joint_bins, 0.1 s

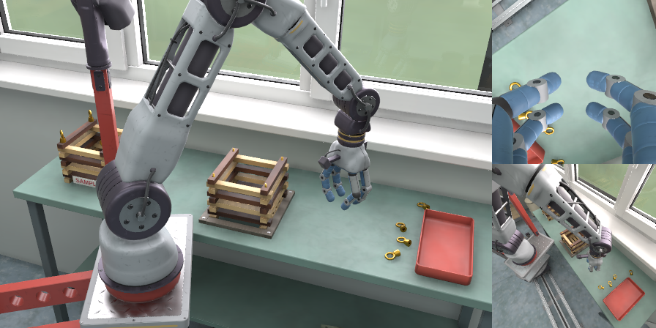R joints -19 23 114 0 43 -108, 769 161 848, -2 0 -100, -60 80 1, 25, tips 18 -20 146, 18 21 147, -18 20 147, -18 -20 146. Torso joints 296. Base. Camera 484 -894 1584, 5 86 -52, 100 -5 0

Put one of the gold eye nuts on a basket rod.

136 138 118 128 128 135 52 128 128 128 128 128 128 128 128 128 128 128 128 128 128 128 128
